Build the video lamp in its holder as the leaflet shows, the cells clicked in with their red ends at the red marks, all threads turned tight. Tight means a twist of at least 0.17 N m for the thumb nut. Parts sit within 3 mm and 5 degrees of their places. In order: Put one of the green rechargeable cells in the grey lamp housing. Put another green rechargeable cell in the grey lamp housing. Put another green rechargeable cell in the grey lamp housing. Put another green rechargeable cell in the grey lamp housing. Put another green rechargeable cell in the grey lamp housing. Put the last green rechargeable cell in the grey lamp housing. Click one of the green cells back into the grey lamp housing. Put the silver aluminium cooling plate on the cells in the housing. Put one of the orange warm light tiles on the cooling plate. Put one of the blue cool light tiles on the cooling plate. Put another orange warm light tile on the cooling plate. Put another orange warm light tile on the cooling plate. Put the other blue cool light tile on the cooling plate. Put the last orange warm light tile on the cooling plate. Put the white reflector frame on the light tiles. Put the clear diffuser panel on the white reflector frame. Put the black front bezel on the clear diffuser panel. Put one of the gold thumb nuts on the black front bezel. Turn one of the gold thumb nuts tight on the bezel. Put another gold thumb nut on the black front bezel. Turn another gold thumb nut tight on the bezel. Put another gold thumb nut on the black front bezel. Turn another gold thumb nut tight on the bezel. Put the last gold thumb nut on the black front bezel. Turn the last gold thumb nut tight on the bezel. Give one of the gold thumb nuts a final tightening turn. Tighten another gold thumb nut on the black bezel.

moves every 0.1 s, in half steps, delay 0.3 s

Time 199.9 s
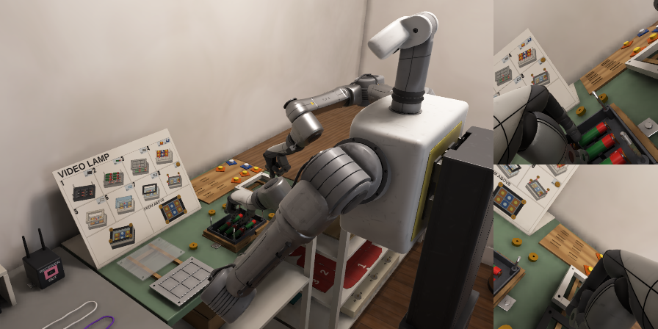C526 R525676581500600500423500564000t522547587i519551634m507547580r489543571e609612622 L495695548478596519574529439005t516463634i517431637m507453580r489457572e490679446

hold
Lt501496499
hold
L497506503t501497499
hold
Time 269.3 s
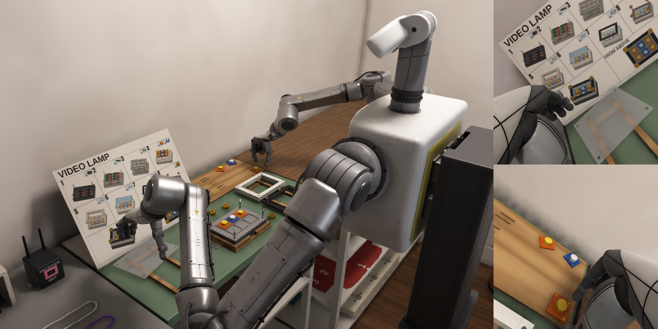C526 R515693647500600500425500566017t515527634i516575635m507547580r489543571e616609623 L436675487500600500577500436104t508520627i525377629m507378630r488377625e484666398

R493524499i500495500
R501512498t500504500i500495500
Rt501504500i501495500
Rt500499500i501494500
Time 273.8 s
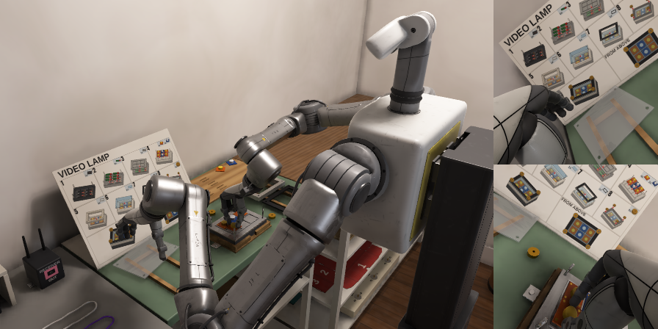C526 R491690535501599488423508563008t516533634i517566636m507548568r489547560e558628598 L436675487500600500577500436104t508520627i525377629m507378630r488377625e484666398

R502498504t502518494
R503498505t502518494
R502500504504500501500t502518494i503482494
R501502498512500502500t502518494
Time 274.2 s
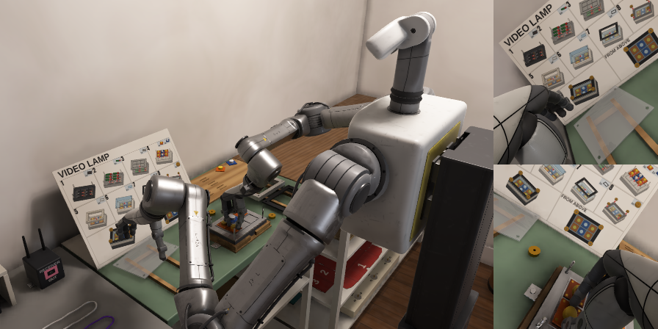C526 R491692535500599486423509563008t516533634i517566636m507548568r489547560e560629599 L436675487500600500577500436104t508520627i525377629m507378630r488377625e484666398

R502502494517500501500t502518494
R502502494517500501500t502519494i502486495
R503500497512500502500t502519494
R503500500t502519494
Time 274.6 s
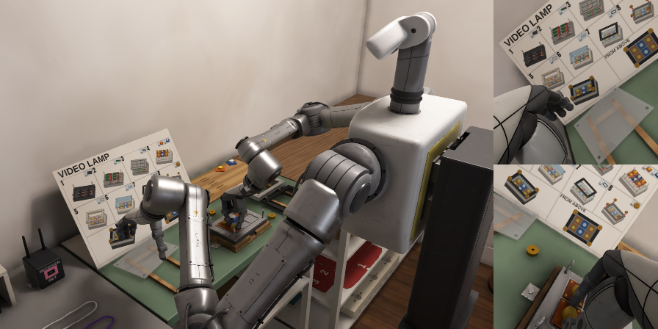C526 R491692536500600491423505564007t516532634i518563635m507548568r489547560e557629597 L436675487500600500577500436104t508520627i525377629m507378630r488377625e484666398

Rt502519494
Rt502519494
Rt502519494
Rt501510498i500493498
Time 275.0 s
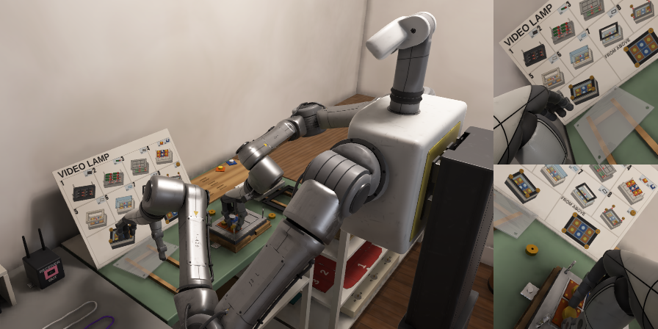C526 R491692535499600498423500564007t516532634i518562635m507548568r489547560e555628595 L436675487500600500577500436104t508520627i525377629m507378630r488377625e484666398

R503498500t500501500i500500501
Rt500499500i500501500
hold
R503492503t500499499i500501499
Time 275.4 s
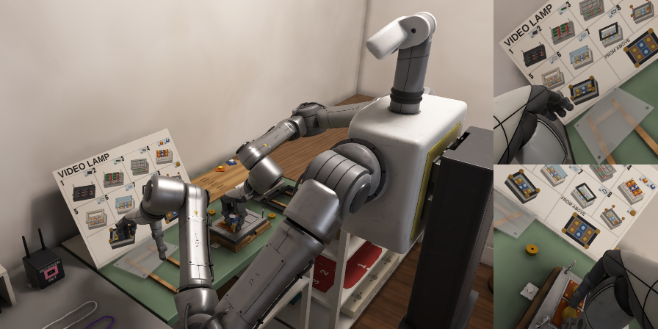C526 R491692535499600498423500564007t515532635i518563635m507548568r489547560e555628595 L436675487500600500577500436104t508520627i525377629m507378630r488377625e484666398

R503476503t500499500i500501500
R503456513t499495500i500506500m500500501
R504438527501502498500t499493500i499510500m500498504r500498505
R503438549500506500500i499511500m500498508e521462531
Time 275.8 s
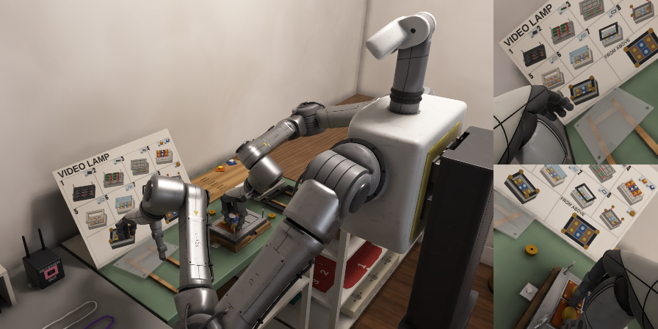C526 R491690536499600498423500564010t515530634i518565635m507548568r489547560e555627596 L436675487500600500577500436104t508520627i525377629m507378630r488377625e484666398

R503458571500508500500m499499508r500499506e539470541
R503478596500508500500m499501507r500499506e555478546
R502490619500510500500i499501500r500499505
R505498637500514500500r500499504
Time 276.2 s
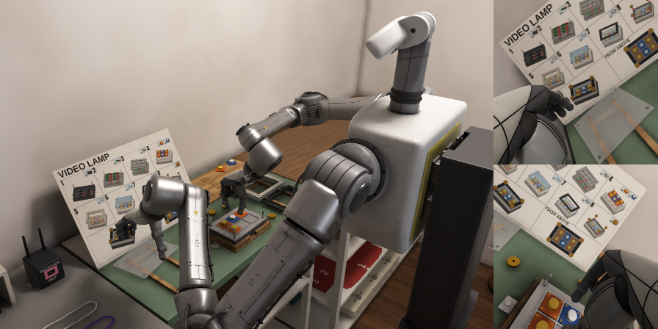C526 R491679545499600498425500566021t514524634i517576635m507546575r489545565e559619602 L436675487500600500577500436104t508520627i525377629m507378630r488377625e484666398

R504500650501516498500t500501500m500500501
R503498654501514498500m500500501
R502496656502514501500
R504498657502516501500e560490525
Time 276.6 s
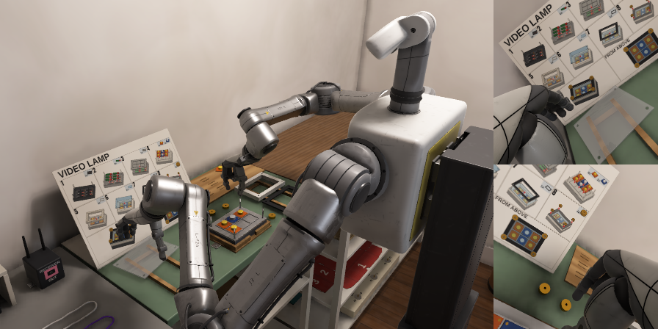C526 R491678574500600498432501573022t514524634i516577635m506547579r489544571e574614613 L436675487500600500577500436104t508520627i525377629m507378630r488377625e484666398

R504498657502516501500e548494517
R503500654502516501500e535496511
R502498656502514501500
R502498650502514501500
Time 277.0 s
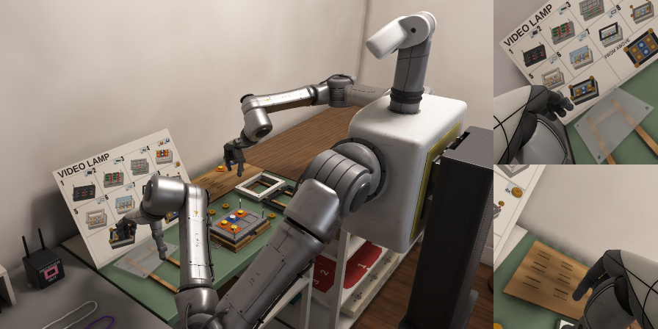C526 R491678607500600499440501580021t514524634i516577635m507547580r489544571e587610618 L436675487500600500577500436104t508520627i525377629m507378630r488377625e484666398

R502498643502514501500
R502502625503512503500
R502508603504510501500
R501528579503508500500
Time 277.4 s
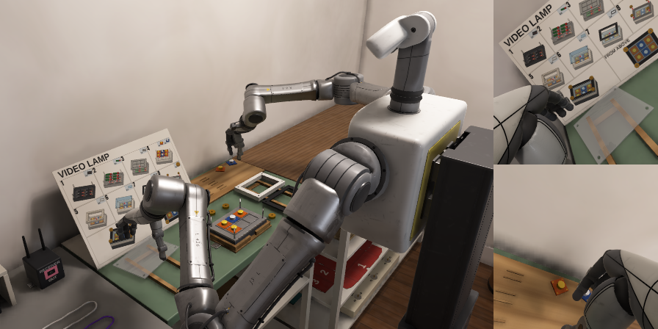C526 R491678640500600498449502586021t514524634i516577635m507547580r489544571e591609620 L436675487500600500577500436104t508520627i525377629m507378630r488377625e484666398

R501552555502506501500
R500562531502504501500
R500552513
R499532502
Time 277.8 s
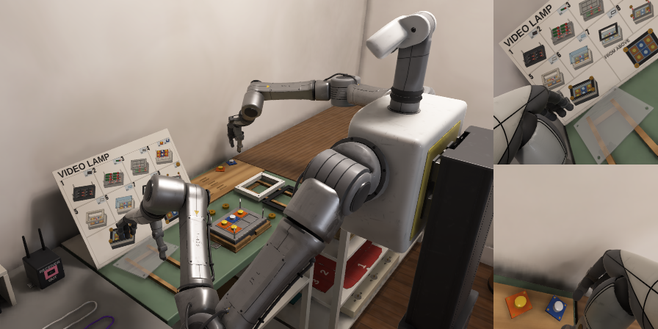C526 R491684659500600499454501589021t514524634i516577635m507547580r489544571e587613618 L436675487500600500577500436104t508520627i525377629m507378630r488377625e484666398

hold
hold
hold
hold
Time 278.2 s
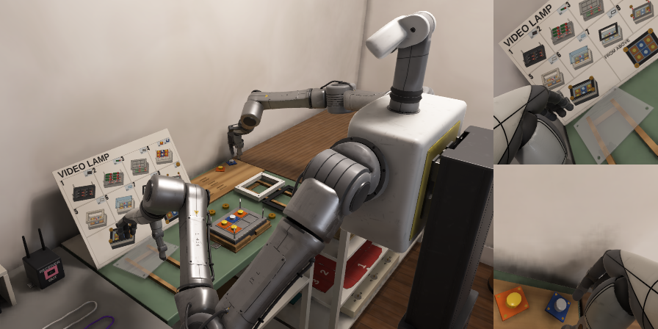C526 R491692661500600499455500589021t514524634i516577635m507547580r489544571e584617616 L436675487500600500577500436104t508520627i525377629m507378630r488377625e484666398

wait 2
R501498496
R500498494
R501498496
hold
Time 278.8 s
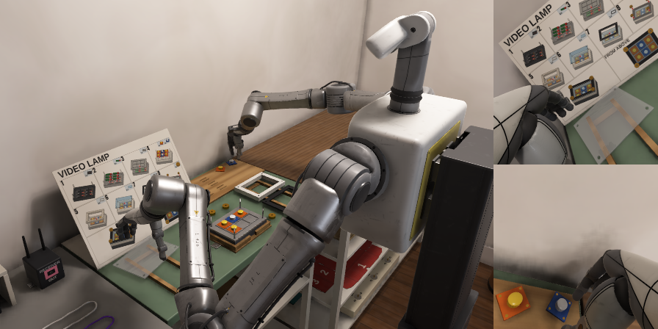C526 R491692661500600500455500589021t514524634i516577635m507547580r489544571e584617616 L436675487500600500577500436104t508520627i525377629m507378630r488377625e484666398

hold
R495506506500502500500t501503500i500498500
R488514514t501505500i500496500
R485522518
R485528518502502501500t501504500i500496500
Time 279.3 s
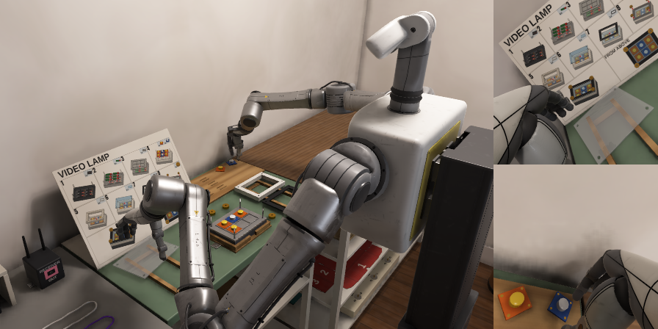C526 R490692660500600500455500589021t514525634i516577635m507547580r489544571e583617616 L436675487500600500577500436104t508520627i525377629m507378630r488377625e484666398

R491526511t501504500i500496500
R499518502i500496500
R504508498t501503500i500496500
Rt501504500i500496500
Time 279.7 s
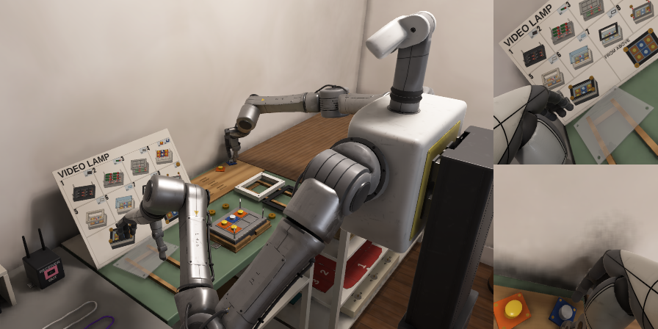C526 R487698664500600499456500590013t515530634i517573635m507547580r489544571e577621612 L436675487500600500577500436104t508520627i525377629m507378630r488377625e484666398

Ri500496500
Rt501504500i500495500
Rt500499500i500495500
Rt500501500i500499500
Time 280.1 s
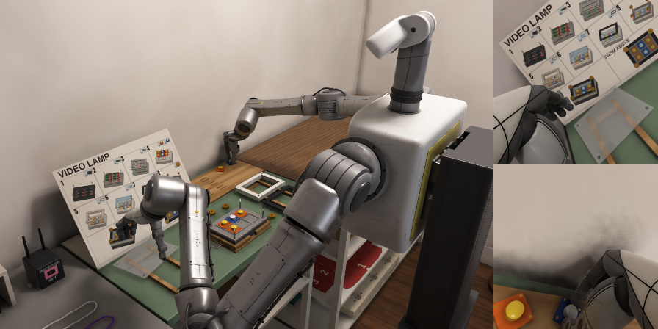C526 R487699664499600500456500590008t516534634i517569635m507547580r489544571e576621612 L436675487500600500577500436104t508520627i525377629m507378630r488377625e484666398

Rt501508498i501493498m500500499r500500499
Rt502515496i502488496m500500497r500500497
Rt502519494i503483494
Rt502519494m500500497r500500497
Rt502518494m500500497r500500497
Rt502518494m500500497r500500497
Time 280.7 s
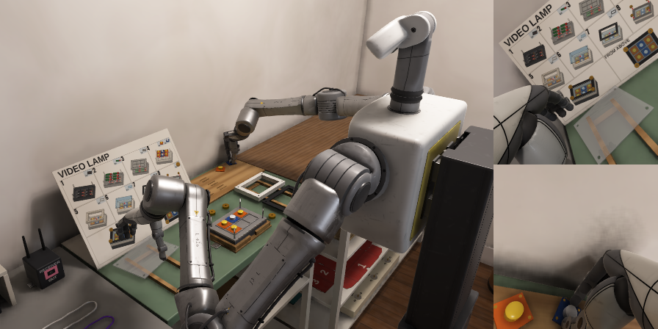C526 R486699665499600500456499590007t516534635i517567636m507547578r489544569e576621612 L436675487500600500577500436104t508520627i525377629m507378630r488377625e484666398

Rt502518494m500500497r500500497
Rt502518494m500500497r500501497
Rt502518494m500500497r500501497
R503498497t502518494m500500497r500501497
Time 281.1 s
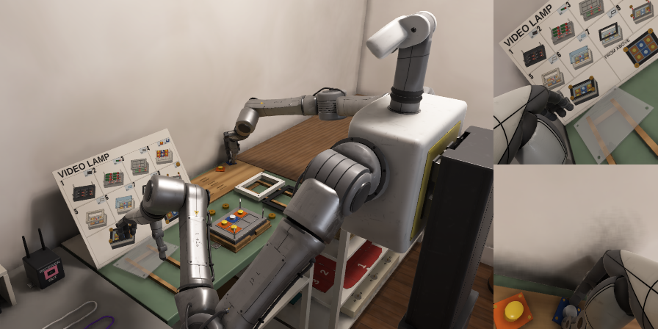C526 R487699665499600500456499590007t516534634i517567636m507547574r489544565e576621612 L436675487500600500577500436104t508520627i525377629m507378630r488377625e484666398

R503486497t502518494m500500497
R503466497t502518494m500500497r500501498
R504436493t502518494m500501498
R503414481500498500500t502518494r500501499
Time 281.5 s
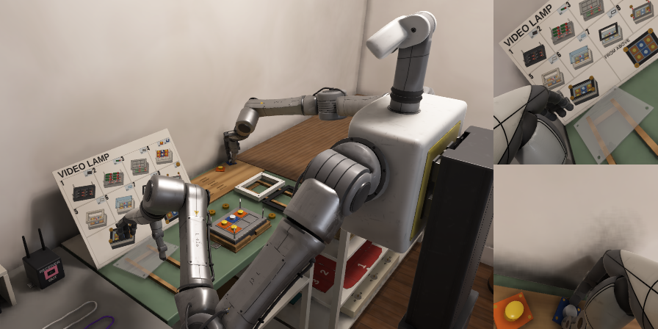C526 R486698664499600500456500590007t516534634i517567636m507547570r489545562e577621612 L436675487500600500577500436104t508520627i525377629m507378630r488377625e484666398

R505414463500496500500t502518494m500501499
R508432441498494499500t502518494e528470516
R509462411498490499500t502518494e531484513
R512486387498488499500t502518494e526496509
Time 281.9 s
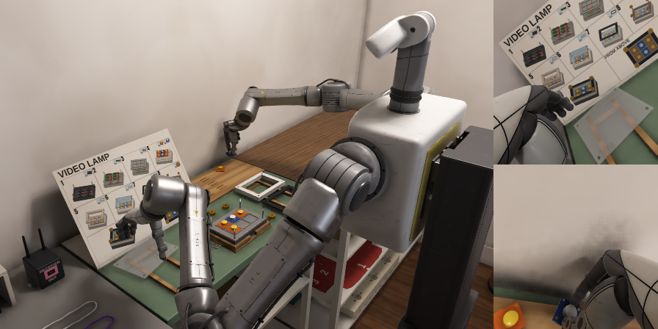C526 R487684661499600501455499589007t516534634i517567636m507548568r489546560e582612616 L436675487500600500577500436104t508520627i525377629m507378630r488377625e484666398

R512498364498486499500t502518494
R512498348498486499500t502518494
R514498337498484499500t502518494
R514498334498484499500t502518494
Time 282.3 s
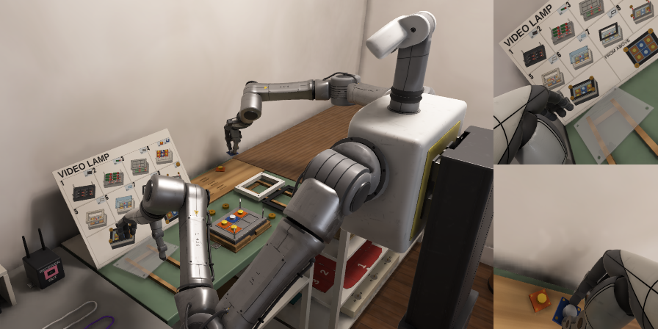C526 R489679639499600501448499585007t516534634i517567636m507549567r489546560e589610619 L436675487500600500577500436104t508520627i525377629m507378630r488377625e484666398

R514500334498484499500t502518494
R515500333498482499500t502518494
R515500333497482497500t502518494
R516498335497484497500t502518494e436528470
